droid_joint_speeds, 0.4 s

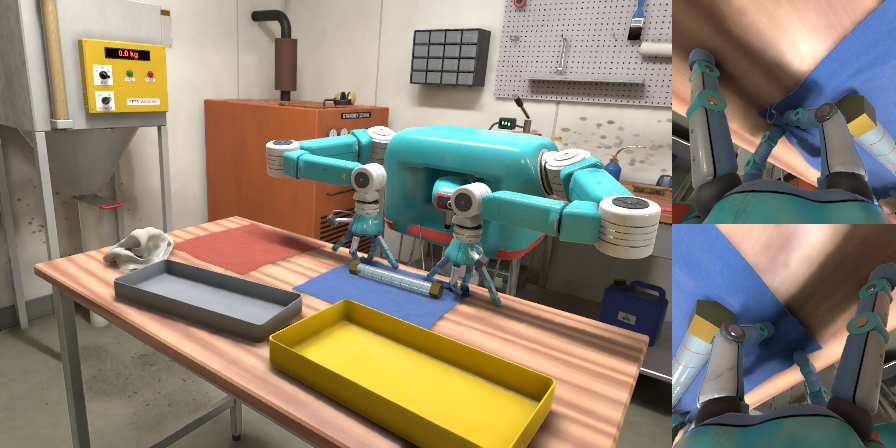R joints 79 42 -73 125 83 -89 -85, 331 -105 12, 1 0 -100, -100 -5 -1, 36, tips 0 -24 123, 94 0 110, 0 25 122, -94 0 110. L joints 72 52 -70 132 -99 90 96, 320 159 6, 0 0 -100, 100 3 0, 0, tips 0 8 116, 86 0 117, 0 -4 113, -86 0 117. Torso joints 383. Base. Camera 1286 588 450, -74 -61 -28, -65 76 4

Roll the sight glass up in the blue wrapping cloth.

[0.00, 0.00, 0.00, 0.00, 0.00, 0.00, 0.00, 0.80, 0.000, 0.010, 0.000, 0.000, 0.000, 0.000, 0.000, -0.009, 0.000, 0.000, 0.000, 0.000, 0.00, 0.00, 0.00, 0.00, 0.00, 0.00, -0.01, 1.00, 0.000, -0.011, 0.000, -0.012, 0.000, 0.007, 0.000, 0.014, -0.002, 0.011, 0.000, 0.007, 0.000, 0.000, 0.000, 0.000]
